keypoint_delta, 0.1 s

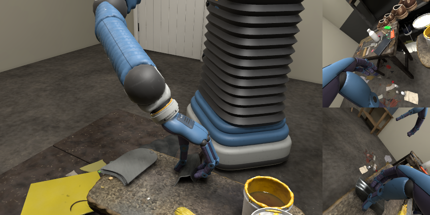R 71 441 556, 3 100 0, 96 -3 -26, 39, tips 15 13 144, 23 67 142, 6 68 142, -10 65 138. L 445 280 511, 0 100 0, -21 0 98, 116, tips 15 27 139, 23 -111 142, 6 -111 142, -11 -112 137. Camera 458, 0 45 89, 100 -1 0

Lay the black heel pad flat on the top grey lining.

R500498500516499497483500505t500505500i499497499m500498499r500498500 L500500500500501500500500500
